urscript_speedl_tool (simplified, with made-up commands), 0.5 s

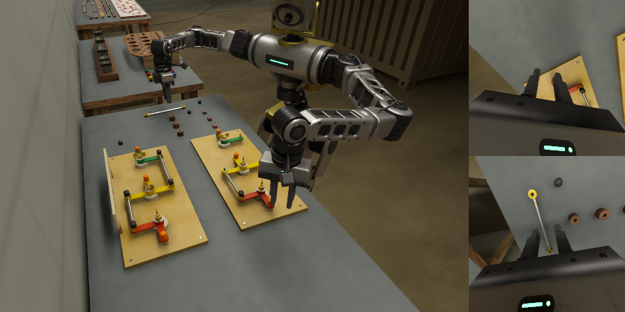R -284 567 1227, 0 100 0, 43 0 -90, 30. L 108 530 563, -1 100 0, -94 0 34, 28. Base. Camera 1496, -1 58 82, 100 1 0

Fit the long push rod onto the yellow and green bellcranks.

right: speedl(in_tool([-0.005, -0.018, 0.005, 0.00, 0.00, -0.01]), a=5)
right: rq_move(185)
left: speedl(in_tool([0.000, 0.000, 0.000, 0.00, 0.00, 0.00]), a=5)
left: rq_move(190)
set_base([0.000, 0.000, 0.000])
